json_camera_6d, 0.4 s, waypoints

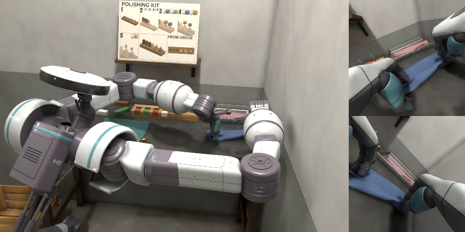R 387 78 1589, 20 77 60, 8 -63 78, 0, tips 22 54 154, 31 70 156, 6 59 154. L 203 100 1586, 18 88 44, -11 46 -88, 54, tips 21 -20 153, 30 -95 154, 6 -94 154. Base. Camera 1582, 3 -90 -43
{"right": {"position": [0.387, 0.078, 1.589], "rotation": [-0.976, 0.110, 0.189, 0.080, -0.627, 0.775], "gripper": 0.000, "thumb": [0.022, 0.054, 0.154], "index": [0.031, 0.070, 0.156], "middle": [0.006, 0.059, 0.154]}, "left": {"position": [0.203, 0.100, 1.586], "rotation": [0.977, -0.115, -0.178, -0.107, 0.460, -0.881], "gripper": 0.054, "thumb": [0.021, -0.020, 0.153], "index": [0.030, -0.095, 0.154], "middle": [0.006, -0.094, 0.154]}, "base": [0.000, 0.000, 0.000]}

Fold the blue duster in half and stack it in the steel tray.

{"right": {"position": [0.386, 0.078, 1.589], "rotation": [-0.976, 0.110, 0.189, 0.080, -0.627, 0.775], "gripper": 0.001, "thumb": [0.022, 0.066, 0.150], "index": [0.030, 0.059, 0.152], "middle": [0.006, 0.056, 0.153]}, "left": {"position": [0.203, 0.099, 1.589], "rotation": [0.977, -0.116, -0.177, -0.106, 0.458, -0.883], "gripper": 0.039, "thumb": [0.021, -0.027, 0.153], "index": [0.030, -0.085, 0.155], "middle": [0.006, -0.087, 0.154]}, "base": [0.000, 0.000, 0.000]}
